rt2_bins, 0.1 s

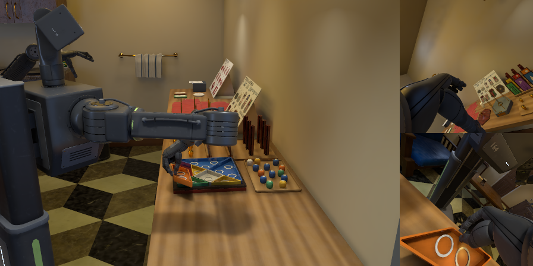R 364 -160 86, 2 -2 -100, -73 68 -3, 0, tips 13 35 105, 21 44 105, 5 45 105, -9 36 47, -18 35 43. L 396 429 398, 61 -22 -76, -72 26 -65, 81, tips 13 10 103, 18 -89 104, 3 -90 105, -11 -90 102, -24 -88 86. Base. Camera -424 -1009 606, 70 64 -31, 67 -74 0

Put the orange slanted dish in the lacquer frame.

0 127 127 128 128 128 128 255 128 128 128 128 128 128 128 128 128 128 128 128 128 128 128 127 127 129 128 128 128 0 128 128 128 128 128 128 128 128 128 128 128 128 128 128 128 137 136 128
